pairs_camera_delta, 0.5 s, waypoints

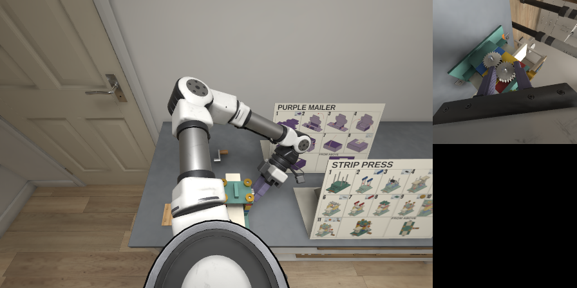R 129 172 592, -57 80 16, 1 20 -98, 35. Base. Head 0 50. Camera 672, 0 -64 -77

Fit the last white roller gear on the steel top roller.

position x=-1 y=+0 z=+0 rotation rx=+0.0 ry=-0.1 rz=+0.1 grip=+15 | base forward=+0 left=+0 turn_left=+0.0
